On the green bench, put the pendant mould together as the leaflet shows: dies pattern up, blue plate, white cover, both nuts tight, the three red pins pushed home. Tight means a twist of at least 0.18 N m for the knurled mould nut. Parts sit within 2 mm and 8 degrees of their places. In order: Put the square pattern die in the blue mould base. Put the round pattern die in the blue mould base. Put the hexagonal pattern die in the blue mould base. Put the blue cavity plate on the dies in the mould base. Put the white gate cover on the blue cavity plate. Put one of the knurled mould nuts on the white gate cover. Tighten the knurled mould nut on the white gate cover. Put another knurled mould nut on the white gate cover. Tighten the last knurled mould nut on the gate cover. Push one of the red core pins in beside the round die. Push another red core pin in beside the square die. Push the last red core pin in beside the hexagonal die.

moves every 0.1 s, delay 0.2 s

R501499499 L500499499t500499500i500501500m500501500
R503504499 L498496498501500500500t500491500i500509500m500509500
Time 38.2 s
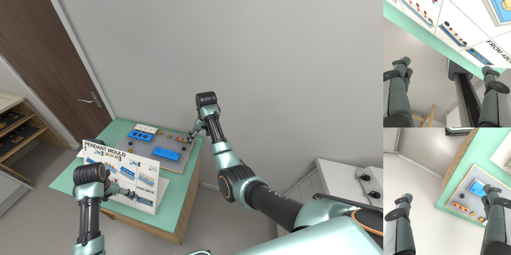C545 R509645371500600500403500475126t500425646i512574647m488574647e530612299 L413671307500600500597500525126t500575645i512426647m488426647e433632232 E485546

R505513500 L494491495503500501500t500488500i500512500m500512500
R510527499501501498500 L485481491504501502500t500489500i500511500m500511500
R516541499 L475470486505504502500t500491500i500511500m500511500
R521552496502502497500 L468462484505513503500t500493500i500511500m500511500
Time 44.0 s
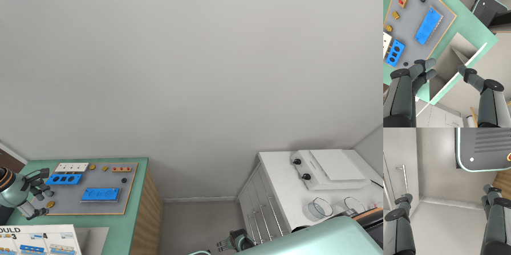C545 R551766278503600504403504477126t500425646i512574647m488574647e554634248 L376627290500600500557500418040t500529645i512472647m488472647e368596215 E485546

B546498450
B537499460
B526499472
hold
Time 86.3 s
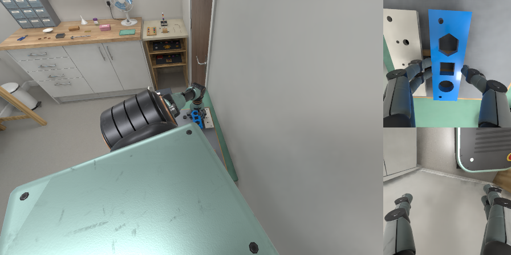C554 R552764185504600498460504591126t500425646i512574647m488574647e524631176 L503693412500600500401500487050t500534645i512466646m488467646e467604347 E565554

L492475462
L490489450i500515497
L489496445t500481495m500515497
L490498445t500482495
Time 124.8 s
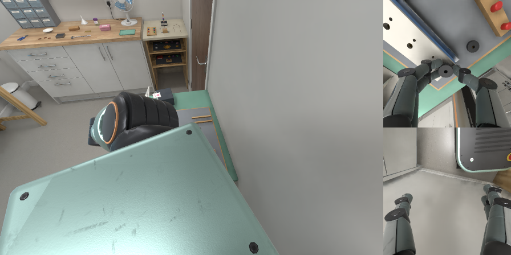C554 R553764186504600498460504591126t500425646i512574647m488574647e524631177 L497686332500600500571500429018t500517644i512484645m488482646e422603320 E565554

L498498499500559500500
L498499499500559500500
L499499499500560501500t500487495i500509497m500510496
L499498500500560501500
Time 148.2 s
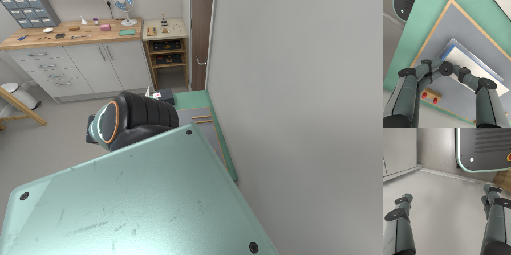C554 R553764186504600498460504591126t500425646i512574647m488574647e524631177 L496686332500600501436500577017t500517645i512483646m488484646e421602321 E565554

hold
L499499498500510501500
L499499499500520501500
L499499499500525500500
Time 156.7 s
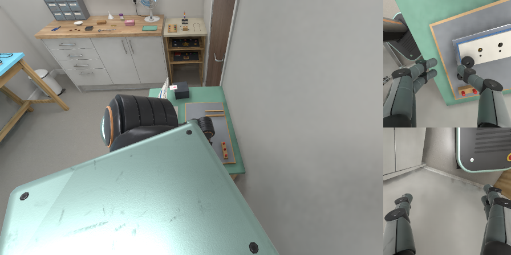C553 R553764186504600498460503591126t500425646i512574647m488574647e524631178 L508680338500600500530500595037t500527645i512474647m488474646e432609325 E565554

L513500503500496500500
L516500503500481500500
L515500503500464500500
L514500504500455500500
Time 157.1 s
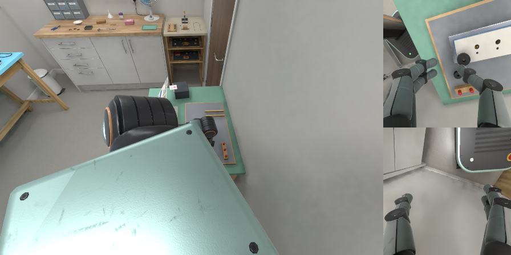C554 R553763186504600498460504591126t500425646i512574647m488574647e524631177 L512680339500600500525500597037t500527645i512474647m488474646e434611322 E565554

L512500504500453500500
L510500503501454500500
L509500502501454500500
L508500502500453500500
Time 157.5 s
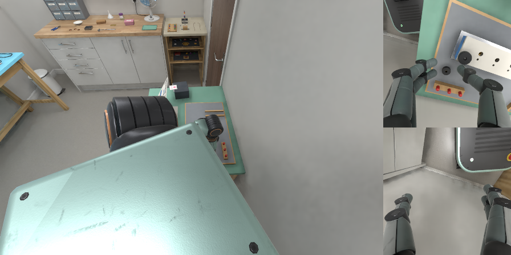C554 R552764186504600498460504591126t500425646i512574647m488574647e524631177 L517681341500600499463500593037t500527645i512474647m488474646e440616320 E565554

L508501503500452500500
L509501502500453500500
L509502502500453500500
L508503502500453500500
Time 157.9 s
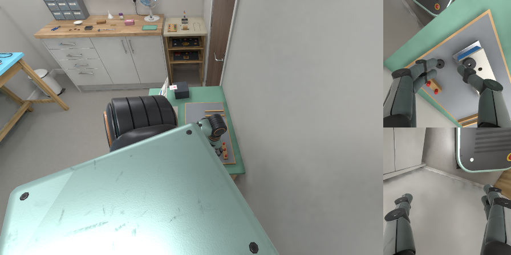C554 R553764186504600498460504591126t500425646i512574647m488574647e524631177 L521681342500600500413500549037t500527645i512474647m488474646e445619319 E565554

L507504502500454500500
L507505502500453500500
L506505501501453500500
L506507501501454500500
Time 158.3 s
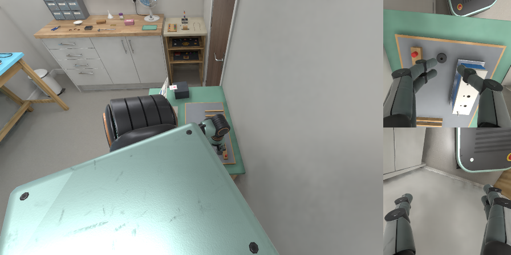C554 R552764186504600498460504591126t500425646i512574647m488574647e524631177 L525683343500600499401500484037t500527645i512474647m488474646e449621317 E565554

L505509501500455500500
L504511501500460500500
L503512501500468500500
L501514500500481500500
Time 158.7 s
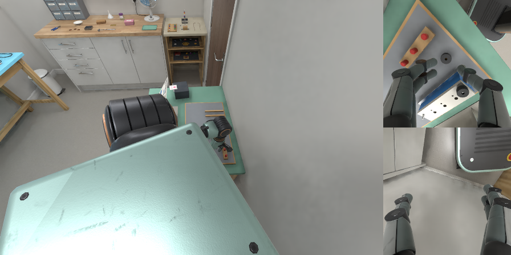C554 R552764186504600498460504591126t500425646i512574647m488574647e524631177 L527687344500600499432499427037t500527645i512474647m488474646e453623315 E565554

L500514499500492500500
L500510499
L499504499
L499501499
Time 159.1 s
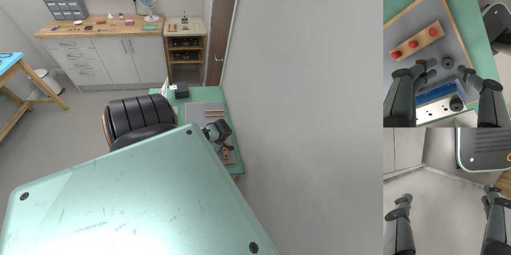C554 R552764186504600498460504591126t500425646i512574647m488574647e524631177 L528693344500600499451499413037t500527645i512474647m488474646e456625313 E565554

hold
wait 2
L499501499
L499504498501501499500
L499507498
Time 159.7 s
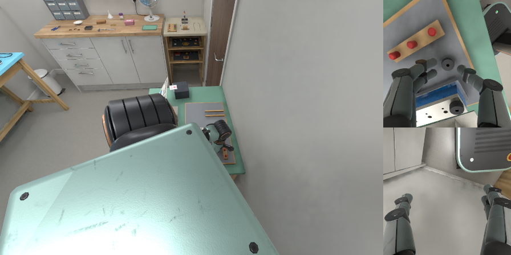C554 R552764186504600498460504591126t500425646i512574647m488574647e524631177 L528694344500600499451499413037t500527645i512474647m488474646e456625312 E565554

L498509498
L499507499
L499505499
L499502499
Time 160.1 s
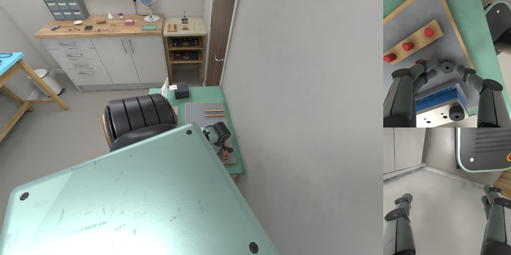C554 R552764186504600498460504591126t500425646i512574647m488574647e524631177 L528697344501600500450500413037t500527645i512474647m488474646e456625311 E565554

L499501499
hold
hold
Lt500492500i500505500m500507500
Lt500490500m500510500
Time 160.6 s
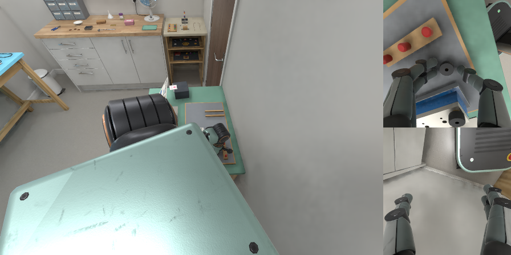C554 R552764186504600498460504591126t500425646i512574647m488574647e524631177 L528698344501600500450501413037t500527645i512474647m488474646e456626310 E565554

Lt500495500
Lt500495500i500505500m500504500
Li500505500m500503500
Lt500499500i500502500m500499500
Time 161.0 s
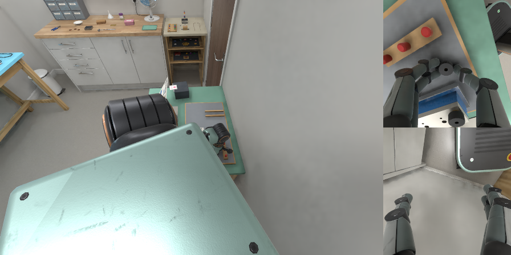C554 R552764186504600498460504591126t500425646i512574647m488574647e524631177 L527698344500600500450500413023t500520645i512479647m488482646e456626311 E565554

Lt500494498i500504499m500505499
Lt500488495i500508497m500510497
Lt500485494i500510496m500512496
Lt500489496i500508497m500509497
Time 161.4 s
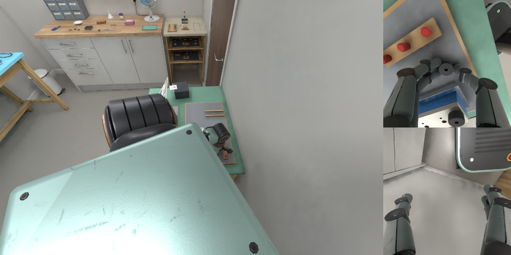C554 R553764186504600498460504591126t500425646i512574647m488574647e524631177 L527698344500600500450500413020t500519645i512481647m488482646e456626311 E565554

Lt500488496i500509497m500510497
hold
hold
hold
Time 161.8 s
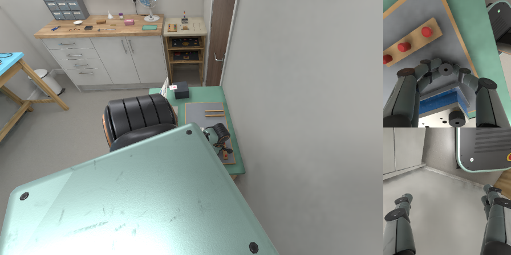C554 R552764186504600498460504591126t500425646i512574647m488574647e524631177 L527698344501600500450501413018t500518645i512482646m488483646e456626310 E565554

L499495499
L499487499
L499476501500493500500t500490497i500507498m500509497
L497464504500482500500
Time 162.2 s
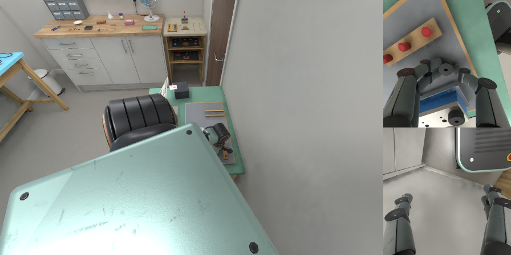C554 R552764186504600498460504591126t500425646i512574647m488574647e524631177 L527697344501600500450500413018t500518645i512482646m488483646e456626310 E565554

L495463509500470500500
L493474515500460500500t500491496m500508497
L491484519500454500500i500506498
L491492520500452500500t500492497
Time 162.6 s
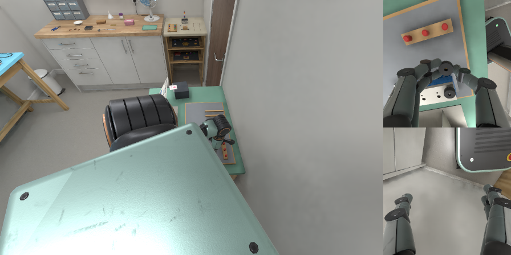C554 R552764186504600498460504591126t500425646i512574647m488574647e524631177 L526684347501600501479501402018t500518645i512482646m488483646e452622317 E565554

L491497520499452500500
L491499520499452500500t500490496i500507498
L491499520500452500500m500509497
L491498519501452500500
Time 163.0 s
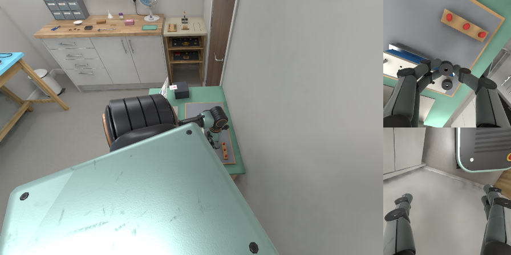C554 R552764186504600498460504591126t500425646i512574647m488574647e524631177 L523681355500600500546500411018t500518645i512482646m488483646e449617326 E565554

L490498519501452500500
L490499519500453500500
L489499521500453500500
L489499524500454500500
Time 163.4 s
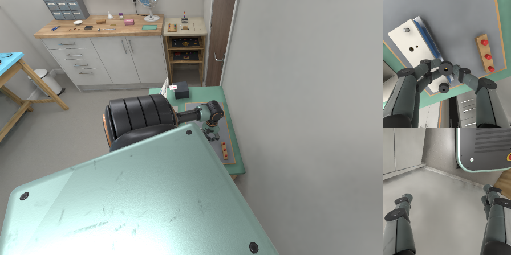C554 R552764186504600498460504591126t500425646i512574647m488574647e524631177 L519681364500600501592500461018t500518645i512482646m488483646e447611333 E565554

L488499526500462500500
L487499529501475499500
L487498528501487500500
L488499524500494500500
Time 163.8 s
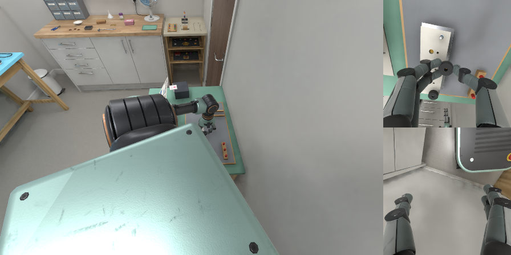C554 R552764185504600498460504591126t500425646i512574647m488574647e524631177 L514681374500600500598500519018t500518645i512482646m488483646e446606338 E565554

L491500519500497500500
L493500513
L496500506
hold
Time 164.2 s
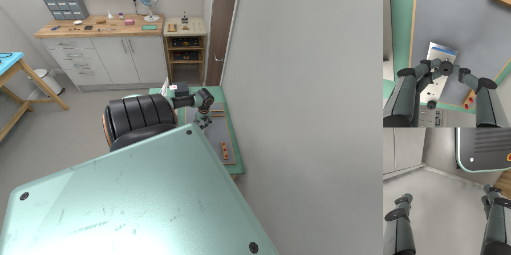C554 R553764185504600498460504591126t500425646i512574647m488574647e524631177 L510682384500600500596500528018t500518645i512482646m488483646e446602343 E565554

L500500499
hold
hold
hold
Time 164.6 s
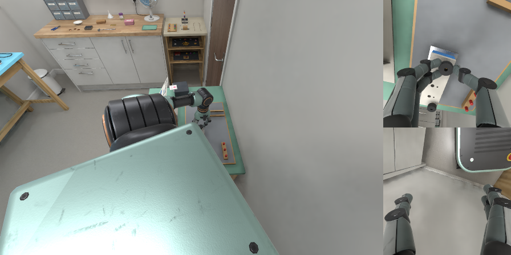C554 R553764185504600498460504591126t500425646i512574647m488574647e524631177 L510682385500600500596500527018t500518645i512482646m488483646e446601343 E565554

hold
hold
L499498498
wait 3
L501499499
L502499499499500500500
hold
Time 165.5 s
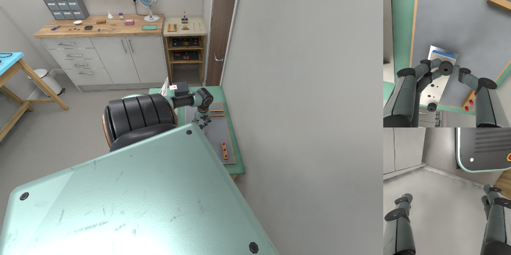C554 R553764185504600498460504591126t500425646i512574647m488574647e524631177 L510682385500600500596500527018t500518645i512482646m488483646e446601343 E565554

hold
hold
hold
L500500498
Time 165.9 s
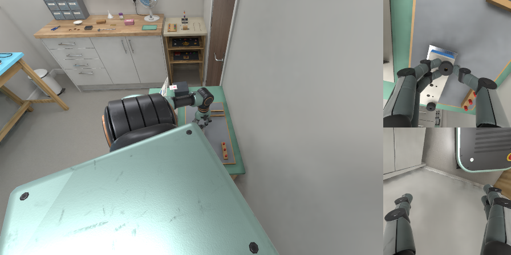C554 R552764185504600498460504591126t500425646i512574647m488574647e524631177 L510682385500600499596501527018t500518645i512482646m488483646e447602343 E565554

L500501498500501500500
L500502499
L500502499
L500503499
L499503499
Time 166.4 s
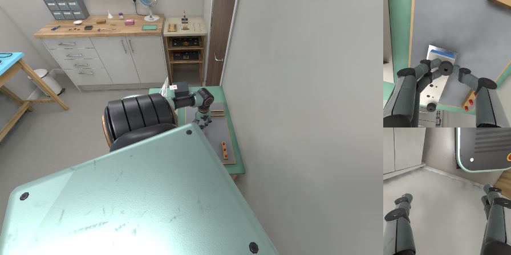C554 R553764185504600498460504591126t500425646i512574647m488574647e524631177 L511683385500600499596501526018t500518645i512482646m488483646e447603343 E565554

L499504499
L500498499
hold
hold
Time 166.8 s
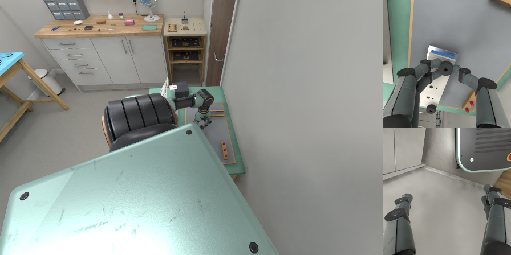C554 R553764186504600498460504591126t500425646i512574647m488574647e524631177 L510684385499600499596501526018t500518645i512482646m488483646e448604342 E565554

hold
hold
hold
L500499499499500500500
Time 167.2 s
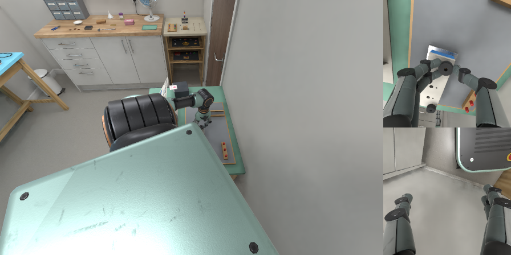C554 R553764185504600498460504591126t500425646i512574647m488574647e524631177 L511684385500600499596501526018t500518645i512482646m488483646e448603342 E565554

L500500499
L500502499
L500503499
L500503499
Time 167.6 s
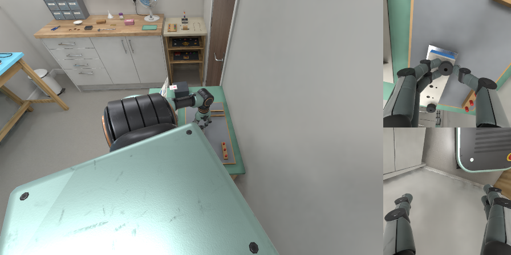C554 R553764185504600498460504591126t500425646i512574647m488574647e524631177 L511684385500600498596501526018t500518645i512482646m488483646e448604342 E565554

L500502500
L500501500
Lm500511496
hold
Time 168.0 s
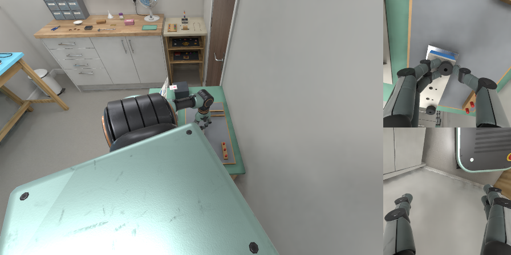C554 R553764186504600498460504591126t500425646i512574647m488574647e524631177 L511685385499600498596501526018t500517645i512482646m488483646e449605342 E565554

hold
L500500500500506500500
L500500500501513499500
L500500500501524499500
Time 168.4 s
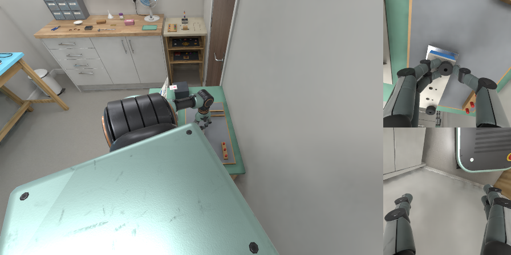C554 R553764186504600498460504591126t500425646i512574647m488574647e524631177 L511685385499600498597501526018t500517645i512482646m488483646e449605342 E565554

L500500500501534499500
L501500500501545499500
L501500501502552499500
L501500501501556499500i500508497
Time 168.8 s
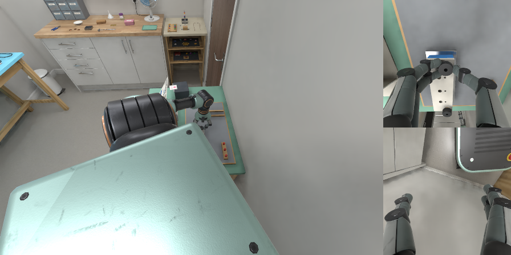C554 R553764186504600498460504591126t500425646i512574647m488574647e524631177 L511685385500600499599500487018t500517645i512482646m488483646e449605342 E565554

L501500500501558499500
L501500501500557500500t500489496
L501500501500557500500i500508498m500511496
L501500500500556499500t500487496m500511496
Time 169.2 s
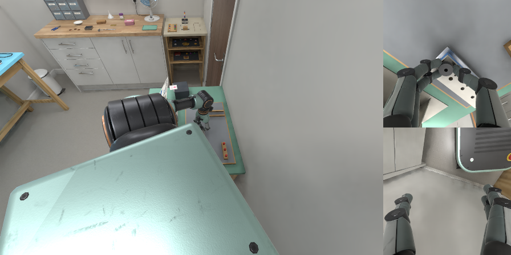C554 R553764186504600498460504591126t500425646i512574647m488574647e524631177 L510686385500600500560500420018t500518645i512482646m488484646e448605342 E565554

L501500500500557499500t500487495i500508498
L501500500500557499500
L501500500500557500500t500487495
L501500500500557500500
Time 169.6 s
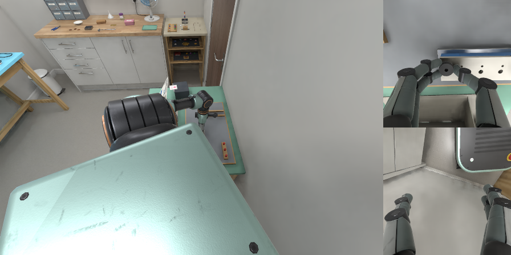C554 R553764186504600498460504591126t500425646i512574647m488574647e524631177 L510686385500600500484500401018t500518645i512483646m488484646e448604342 E565554

L501500500500556499500t500488496i500507498m500509497
L501500500500557499500i500506498
L501500500501557500500
L501500500501557500500t500489496
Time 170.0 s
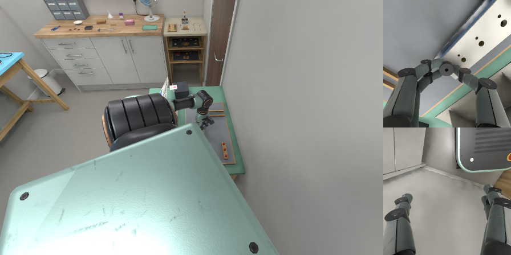C554 R553764186504600498460504591126t500425646i512574647m488574647e524631177 L510686385500600500418500443018t500519645i512483646m488485646e448604342 E565554

L501500500500558500500m500508497
L501500500500557500500
L501500500500557500500
L500500500500557500500
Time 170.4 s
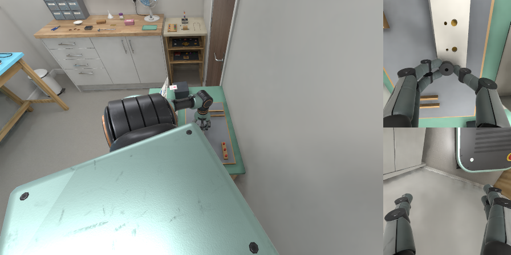C554 R553764186504600498460504591126t500425646i512574647m488574647e524631177 L510686385500600500402500521018t500519645i512483646m488485646e448604342 E565554

L500500500500557500500i500505498
L501500500500558500500
L501500500500557500500i500506498
L501500500500556500500t500489496i500507498m500509497
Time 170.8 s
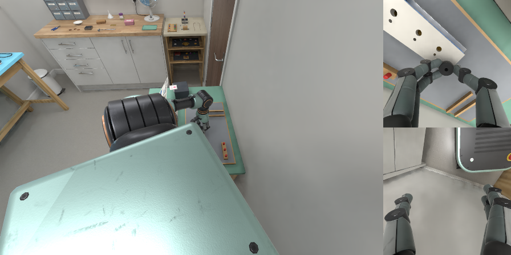C554 R553764186504600498460504591126t500425646i512574647m488574647e524631177 L510686386500600500448500585018t500518645i512482646m488484646e448604342 E565554

L501500500500556500500t500488496i500508498m500510497
L501500500500557500500
L500500500500554499500
L500500500500543499500
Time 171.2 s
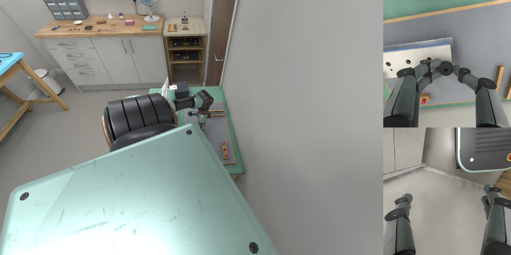C554 R553764186504600498460504591126t500425646i512574647m488574647e524631177 L510686386500600500526500597018t500517645i512482646m488484646e449605342 E565554

L500500500501529500500t500490496
L500500500501515500500
Lt500492497i500508498m500510497
Li500507498
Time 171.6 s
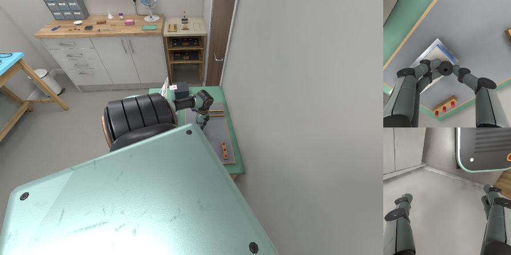C554 R553764186504600498460504591126t500425646i512574647m488574647e524631177 L511686386500600500572500569018t500517645i512481646m488483646e448605342 E565554

hold
L500499500500500500500m500509497
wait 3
L499500500501498500500t500493497i500506498m500508497
L499501501501495500500t500497499i500503499m500503499
